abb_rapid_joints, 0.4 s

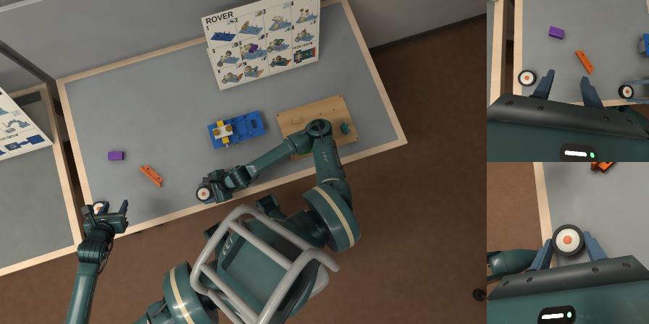R joints 55 30 -91 122 -137 50 18, 313 73 818, 13 66 -74, 98 -20 -1, 57. L joints 54 100 -57 133 -97 46 14, 402 332 973, 56 -25 -79, -41 -91 0, 50. Torso joints 365. Base. Camera 167 -7 2008, 15 -9 -99, -49 -87 0
T_ROB_R: MoveAbsJ [55.3,29.7,-90.8,121.5,-136.5,49.6,17.8], vmax, fine, tool0;
T_ROB_R: g_MoveTo 56.8;
T_ROB_L: MoveAbsJ [53.6,99.7,-57.4,132.8,-97.2,46.2,14.4], vmax, fine, tool0;
T_ROB_L: g_MoveTo 50.3;
Set_torso [365.3];
Set_base [0.0,0.0,0.0];

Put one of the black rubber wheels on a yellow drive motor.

T_ROB_R: MoveAbsJ [61.4,29.9,-90.8,126.1,-135.4,54.9,17.7], vmax, fine, tool0;
T_ROB_R: g_MoveTo 46.8;
T_ROB_L: MoveAbsJ [53.6,99.7,-57.3,132.8,-97.1,46.4,14.3], vmax, fine, tool0;
Set_torso [364.4];
Set_base [-0.3,-0.1,0.0];
